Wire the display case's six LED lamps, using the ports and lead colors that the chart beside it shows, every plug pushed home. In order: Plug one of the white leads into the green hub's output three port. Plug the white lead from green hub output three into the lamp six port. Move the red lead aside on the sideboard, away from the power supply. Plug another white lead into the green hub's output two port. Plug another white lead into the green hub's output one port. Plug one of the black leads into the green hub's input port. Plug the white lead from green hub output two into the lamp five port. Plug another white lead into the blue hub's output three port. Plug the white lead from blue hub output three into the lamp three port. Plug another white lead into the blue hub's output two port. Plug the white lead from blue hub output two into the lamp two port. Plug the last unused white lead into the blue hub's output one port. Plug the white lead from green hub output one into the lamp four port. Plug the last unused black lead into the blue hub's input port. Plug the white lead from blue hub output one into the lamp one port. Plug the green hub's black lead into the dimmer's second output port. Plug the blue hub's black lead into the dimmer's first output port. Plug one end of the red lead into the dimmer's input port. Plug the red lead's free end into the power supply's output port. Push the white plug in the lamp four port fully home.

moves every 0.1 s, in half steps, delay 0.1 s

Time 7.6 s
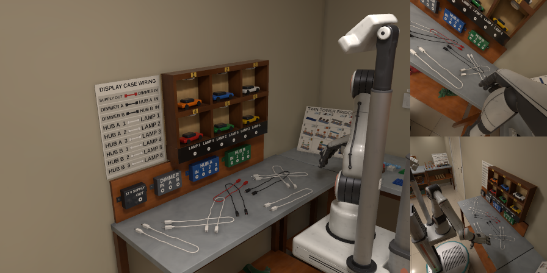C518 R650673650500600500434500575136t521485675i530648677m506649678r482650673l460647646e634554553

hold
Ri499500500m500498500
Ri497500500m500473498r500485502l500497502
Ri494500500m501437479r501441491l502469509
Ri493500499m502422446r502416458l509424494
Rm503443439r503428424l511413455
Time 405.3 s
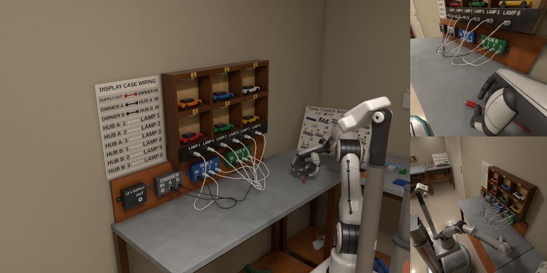C518 R621700684482588456407500537006t524547654i525587657m509561605r486557594l470556584e644633604

R494520485
R496514493
R499508496
R501502498
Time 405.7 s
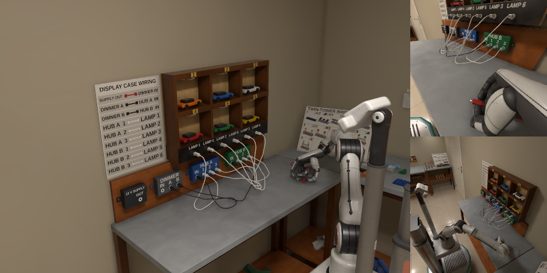C518 R620705682482587454407500537006t524547654i525587657m509561605r486557594l470556584e644633604

hold
hold
Ri500499500
hold
R500500498
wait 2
Rt500504501i500495500
hold
Rt500504500
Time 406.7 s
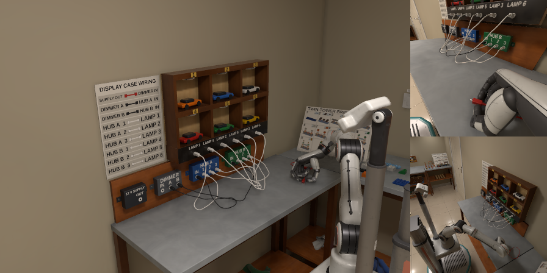C518 R620705682482587454407500537003t524549655i525585657m509561605r486557594l470556584e644633604

Rt500504500i501495500
Rt500500499i501498499
Rt500504498i501494497m500500497r500501497l500500498
Rt501508496i502491495m500500495r500500496l501500496
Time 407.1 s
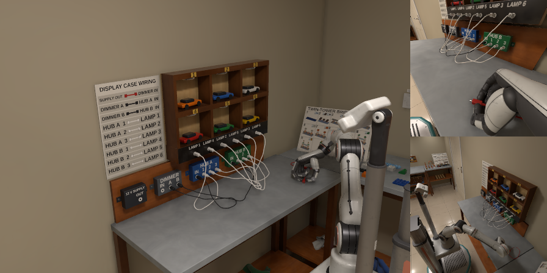C518 R620705682482587454407500537000t525551655i526582657m509561605r486557594l470556584e644633604

Rt501506497i501493496r500500496l501501496
Rt500504499i500496499m500500495r500500496l501501496
Rm500500496r500500496l501501497
Rm500500496r500501496l501501497
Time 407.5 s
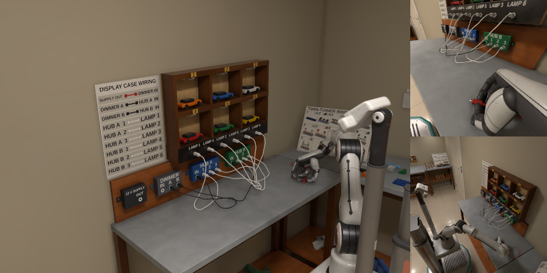C518 R620705682482587454407500537000t525551654i526581656m509562599r486557588l470557579e644633604

Rt500505498i501495497m500500496r500501496l500501497
Rt501504499i501496498m500500496r500501496l500501497
Rm500500496r500501496l500501497
Rm500501496r500501496l500501497
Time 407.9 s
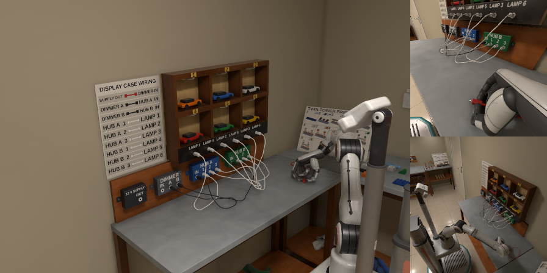C518 R620705682482587454407500537000t525551654i526581657m509562594r486558584l469558575e644633604

R500496498t500504498m500501497
R500476498m500502498r499502498l500501498
R501450498500502500500
R503426495500520500500m500501499r499502499
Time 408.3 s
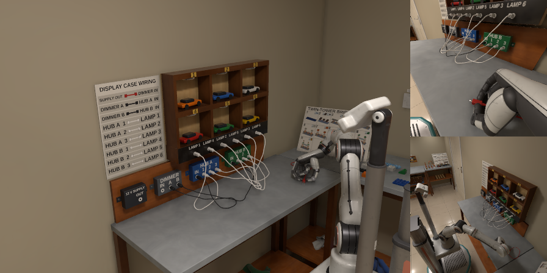C518 R620702682482587454407500537000t525551654i526581657m509563590r486559580l469559573e644632603

R503414495500542500500
R506404492500556500500t501505498i501495497
R509394487500562502500t501506498i501494497
R512386481502554500500t501507497i501493496
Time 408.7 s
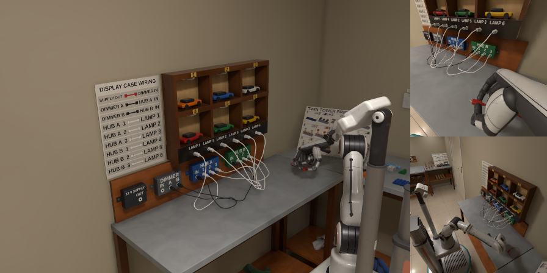C518 R620683682468586461424501565000t525551654i526581656m509564589r485560580l469560572e643620586

R510380475504540499500t501508497i501492496
R505380470502526500500t501509496
R502378467499518502500i502491495
R499378469494514508500t502510496i502490495
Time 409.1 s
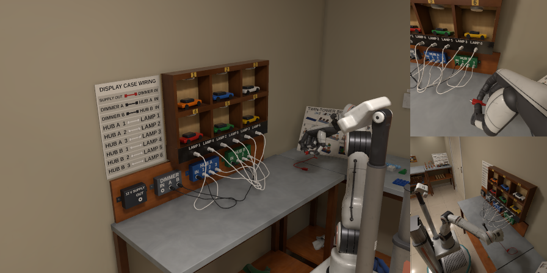C518 R622657677458586473445499583000t525551654i526580656m509564589r485560580l469560572e640613570

R495382472491512513500
R492384477488512519500
R491382482488510526500
R492384485486510528500
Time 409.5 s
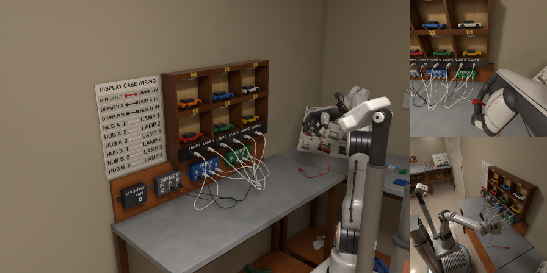C518 R620631671446579473454499589000t525551654i526580656m509564589r485560580l469560572e641613569

R491384488483508531500
R490386486483508533500
R492386485485506532500
R493384479487506530500
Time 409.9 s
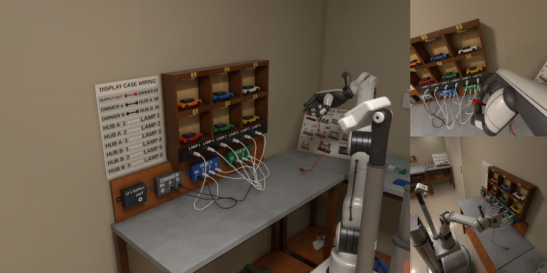C518 R617604668428562469461500592000t525551654i526580656m509564589r485560580l469560572e644615574

R494388475486506528500
R488384470487506530500
R486386467487504530500
R485390463486502528500
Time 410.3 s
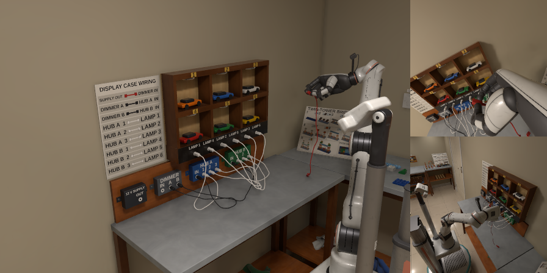C518 R615578662416544468465501594000t525551654i526580656m509564589r485560580l469560572e648618579

R482392461487502530500
R476396461487500532500
R470402460488498534500
R467434473493496529500
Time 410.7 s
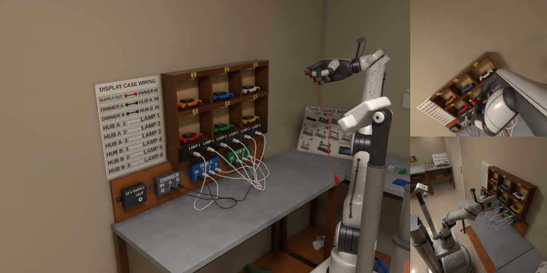C518 R610554653409523465465503594000t525551654i526580656m509564589r485560580l469560572e649619581

R464470486496494524500
R470496495498496517500
R481506497500498510500
R491506498
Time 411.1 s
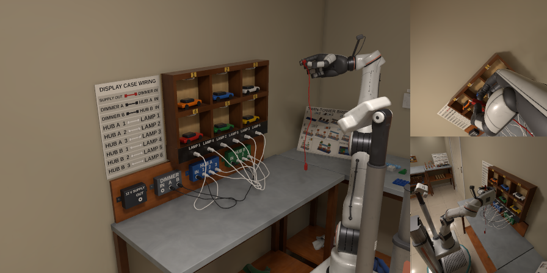C518 R603548650408509461461500592000t525551654i526580656m509564589r485560580l469560572e643614571

hold
Rt501509497i501491496r500501499
Rt501506498i501494497m500500499
Rt501504499i501496498
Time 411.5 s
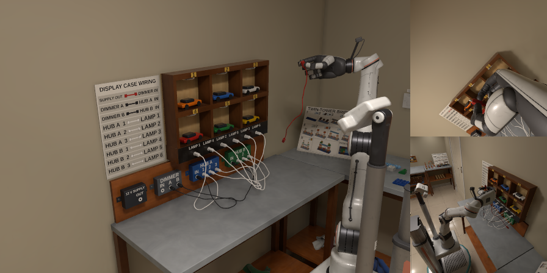C518 R602548650408508461461500592000t525551654i526580656m509564589r486561579l469560572e643614571

hold
hold
hold
hold
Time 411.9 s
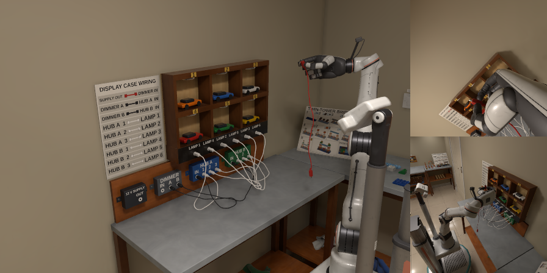C518 R602548650408508462461500592000t525551655i526581657m509564588r486561579l469560572e643614571

hold
hold
hold
hold
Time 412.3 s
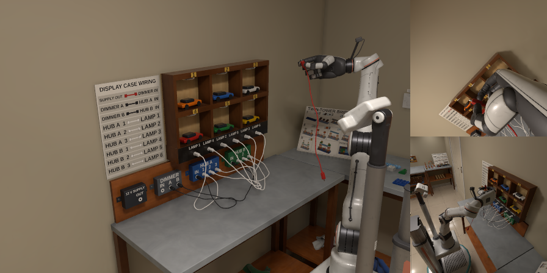C518 R602548650408508462461500592000t525551655i526581657m509564588r486561579l469560572e643614571

hold
hold
hold
hold
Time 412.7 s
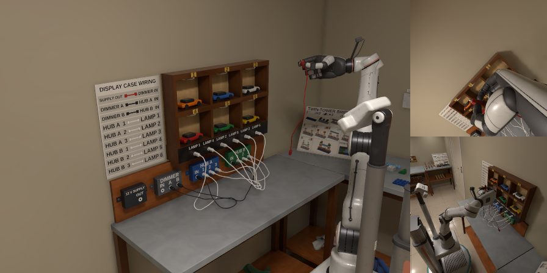C518 R602548650408508462461500592000t525551655i526581657m509564588r486561579l469560572e643614571

hold
hold
hold
hold
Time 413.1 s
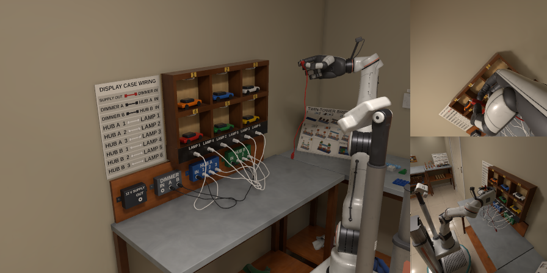C518 R602548650408508461461500592000t525551655i526581657m509564588r486561579l469560572e643614571

hold
hold
hold
hold
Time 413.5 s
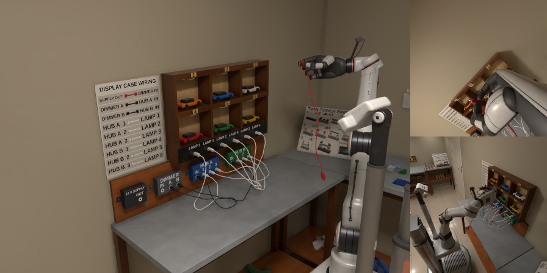C518 R602548650408508462461500592000t525551655i526581657m509564588r486561579l469560572e643614571

hold
hold
hold
hold
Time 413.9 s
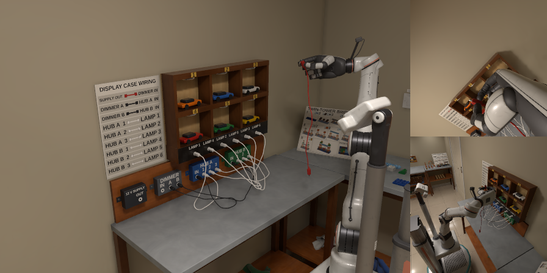C518 R602548650408508462461500592000t525551655i526581657m509564588r486561579l469560572e643614571

hold
hold
hold
hold
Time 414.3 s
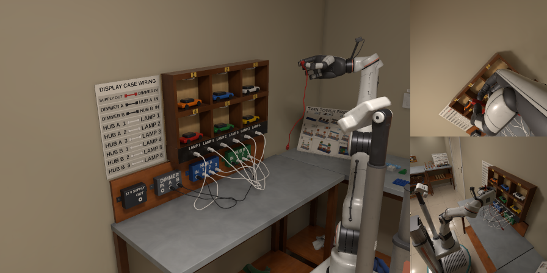C518 R602548650408508462461500592000t525551655i526581657m509564588r486561579l469560572e643614571

hold
hold
hold
hold
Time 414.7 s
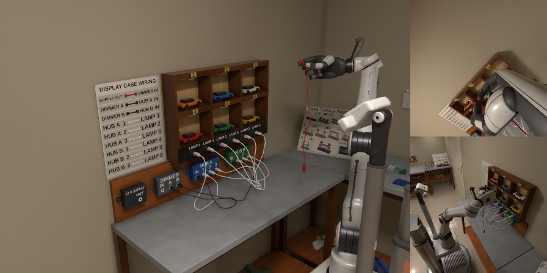C518 R602548650408508462461500592000t525551655i526581657m509564588r486561579l469560572e643614571

hold
hold
hold
hold
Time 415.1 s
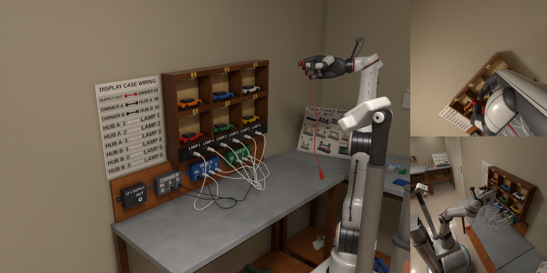C518 R602548650408508462461500592000t525551655i526581657m509564588r486561579l469560572e643614571

hold
hold
hold
hold
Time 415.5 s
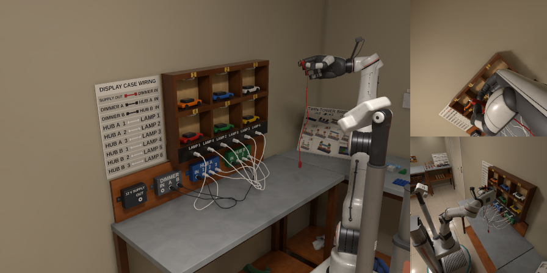C518 R602548650408508462461500592000t525551655i526581657m509564588r486561579l469560572e643614571

hold
hold
hold
hold
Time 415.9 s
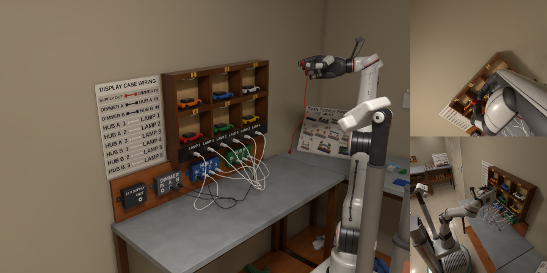C518 R602548650408508461461500592000t525551655i526581657m509564588r486561579l469560572e643614571

hold
hold
hold
hold
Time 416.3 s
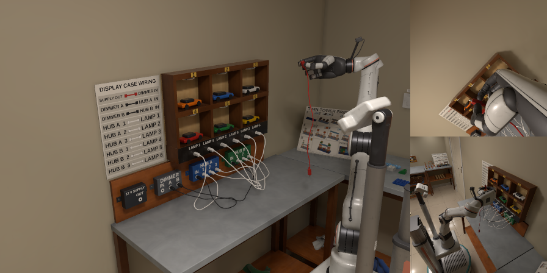C518 R602548650408508462461500592000t525551655i526581657m509564588r486561579l469560572e643614571

hold
hold
hold
hold
